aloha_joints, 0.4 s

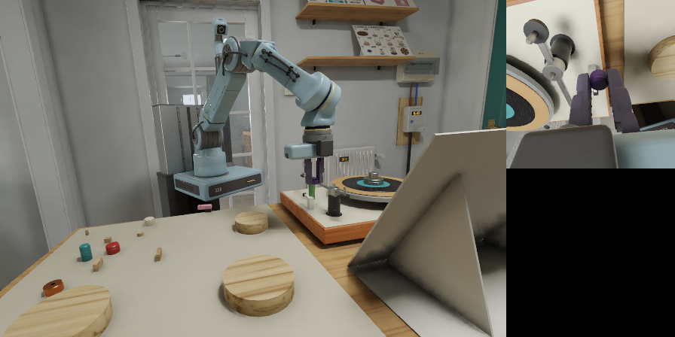R joints 9 46 4 79 -21 64 7, 661 -68 149, 0 0 -100, -47 -88 0, 17. Torso joints 592. Base. Camera 968 -548 287, -73 65 -19, 67 74 -5
[0.154, 0.804, 0.072, 1.386, -0.371, 1.118, 0.119, 0.23, 0.592, 0.000, 0.000, 0.000]

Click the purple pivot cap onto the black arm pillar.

[0.071, 0.849, 0.066, 1.264, -0.392, 1.210, 0.157, 0.00, 0.592, 0.000, 0.000, 0.000]
